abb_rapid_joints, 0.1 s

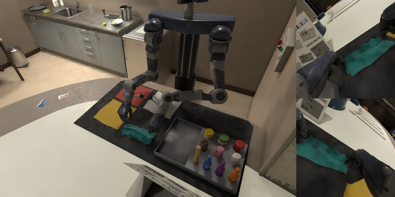R joints 25 8 -18 98 8 -68 2, 500 -237 52, 2 12 -99, 99 -13 1, 18, tips 15 24 124, 15 70 126, 6 43 74, -10 40 66, -21 39 59. L joints 12 45 -80 80 15 -64 63, 516 -58 52, 0 -12 -99, -99 16 -2, 18, tips 15 -23 124, 15 -70 126, 6 -43 74, -10 -40 66, -21 -39 60. Torso joints 789. Base. Camera 1193 233 989, -67 -31 -67, -38 92 -4
T_ROB_R: MoveAbsJ [25.4,7.8,-17.6,98.3,8.1,-68.0,2.2], vmax, fine, tool0;
T_ROB_R: g_MoveTo 17.8;
T_ROB_R: Set_thumb [15.4,23.9,124.5];
T_ROB_R: Set_index [15.3,70.0,125.6];
T_ROB_R: Set_middle [6.4,43.4,74.4];
T_ROB_R: Set_ring [-9.8,40.5,66.2];
T_ROB_R: Set_little [-21.4,39.0,59.5];
T_ROB_L: MoveAbsJ [12.2,45.2,-79.7,79.6,14.7,-64.0,63.2], vmax, fine, tool0;
T_ROB_L: g_MoveTo 18.4;
T_ROB_L: Set_thumb [15.1,-23.3,124.2];
T_ROB_L: Set_index [15.2,-69.9,125.5];
T_ROB_L: Set_middle [6.2,-43.5,74.0];
T_ROB_L: Set_ring [-9.9,-40.4,66.3];
T_ROB_L: Set_little [-20.9,-38.8,59.7];
Set_torso [789.3];
Set_base [0.0,0.0,0.0];

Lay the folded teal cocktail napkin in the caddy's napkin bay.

T_ROB_R: MoveAbsJ [25.5,7.6,-17.4,97.9,8.6,-67.2,1.9], vmax, fine, tool0;
T_ROB_R: g_MoveTo 15.4;
T_ROB_R: Set_thumb [15.4,25.9,124.5];
T_ROB_R: Set_index [15.3,67.0,125.6];
T_ROB_R: Set_middle [5.5,43.5,74.1];
T_ROB_R: Set_ring [-10.6,40.5,65.8];
T_ROB_R: Set_little [-21.2,39.0,59.5];
T_ROB_L: MoveAbsJ [12.2,45.1,-79.7,79.4,14.6,-63.8,63.3], vmax, fine, tool0;
T_ROB_L: g_MoveTo 15.4;
T_ROB_L: Set_thumb [15.1,-26.3,124.2];
T_ROB_L: Set_index [15.2,-66.9,125.5];
T_ROB_L: Set_middle [6.4,-43.6,73.2];
T_ROB_L: Set_ring [-10.0,-40.6,65.9];
T_ROB_L: Set_little [-21.1,-39.3,59.0];
Set_base [0.1,0.0,0.0];
